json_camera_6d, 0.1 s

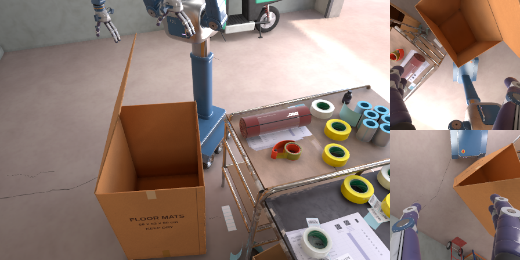R -487 -519 1545, 4 72 69, 86 33 -39, 126, tips 0 -75 146, 12 74 147, -12 74 147. L -93 -459 1278, 3 72 70, -84 -36 41, 126, tips 0 96 131, 12 -94 134, -12 -94 134. Camera 1915, -4 -72 -69
{"right": {"position": [-0.487, -0.519, 1.545], "rotation": [0.510, -0.609, 0.607, 0.859, 0.330, -0.391], "gripper": 0.126, "thumb": [0.000, -0.075, 0.146], "index": [0.012, 0.074, 0.147], "middle": [-0.012, 0.074, 0.147]}, "left": {"position": [-0.093, -0.459, 1.278], "rotation": [-0.548, 0.593, -0.590, -0.836, -0.364, 0.411], "gripper": 0.126, "thumb": [0.000, 0.096, 0.131], "index": [0.012, -0.094, 0.134], "middle": [-0.012, -0.094, 0.134]}}

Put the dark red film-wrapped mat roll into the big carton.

{"right": {"position": [-0.486, -0.519, 1.544], "rotation": [0.510, -0.608, 0.608, 0.859, 0.331, -0.390], "gripper": 0.126, "thumb": [0.000, -0.075, 0.146], "index": [0.012, 0.074, 0.147], "middle": [-0.012, 0.074, 0.147]}, "left": {"position": [-0.056, -0.430, 1.290], "rotation": [-0.637, 0.540, -0.550, -0.771, -0.436, 0.465], "gripper": 0.126, "thumb": [0.000, 0.088, 0.137], "index": [0.012, -0.086, 0.139], "middle": [-0.012, -0.086, 0.139]}}
